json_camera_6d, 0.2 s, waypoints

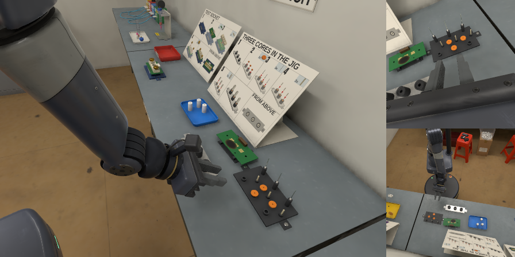R 57 108 480, 79 31 53, 25 63 -74, 25. Base. Camera 516, 3 -76 -64
{"arm": {"position": [0.057, 0.108, 0.480], "rotation": [0.559, -0.714, -0.422, 0.248, 0.629, -0.736], "gripper": 0.025}, "base": [0.000, 0.000, 0.000]}

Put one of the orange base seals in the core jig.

{"arm": {"position": [0.086, 0.110, 0.488], "rotation": [0.559, -0.714, -0.422, 0.248, 0.629, -0.736], "gripper": 0.025}, "base": [0.000, 0.000, 0.000]}
